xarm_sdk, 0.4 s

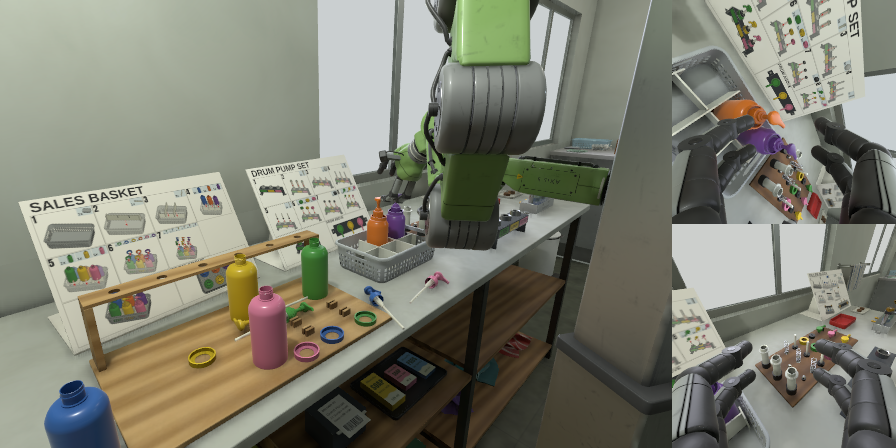R 553 -67 1072, 95 -18 -26, -19 -98 0, 68, tips 18 -42 147, 18 42 147, -18 42 146, -18 -42 147. L 537 127 1070, 75 17 -64, 66 -9 75, 66, tips 18 41 147, 18 -41 147, -18 -41 146, -18 41 146. Base. Camera -374 493 1276, 92 -22 -31, -23 -97 0
right.set_servo_cartesian([552.9, -67.5, 1071.6, -179.3, -75.0, -11.7])
right.set_gripper_position(460)
right.move_thumb(18.5, -42.0, 146.9)
right.move_index(18.4, 42.2, 146.5)
right.move_middle(-18.4, 42.2, 146.4)
right.move_ring(-18.4, -42.0, 146.6)
left.set_servo_cartesian([537.2, 127.2, 1070.3, 130.3, -10.2, 94.0])
left.set_gripper_position(443)
left.move_thumb(18.3, 40.9, 146.9)
left.move_index(18.4, -40.8, 146.7)
left.move_middle(-18.4, -40.5, 146.1)
left.move_ring(-18.4, 40.8, 146.3)
base.move(0.0, 0.0, 0.0)

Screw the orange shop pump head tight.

right.set_servo_cartesian([521.8, 1.5, 1011.0, -179.8, -75.0, -5.0])
right.set_gripper_position(464)
right.move_index(18.4, 42.4, 146.5)
right.move_middle(-18.4, 42.6, 146.4)
right.move_ring(-18.4, -41.7, 146.6)
left.set_servo_cartesian([542.5, 133.0, 1065.1, 146.7, 8.5, 113.0])
left.set_gripper_position(441)
left.move_thumb(18.3, 41.0, 146.9)
left.move_index(18.4, -40.5, 146.7)
left.move_middle(-18.4, -40.8, 146.2)
left.move_ring(-18.4, 40.9, 145.7)
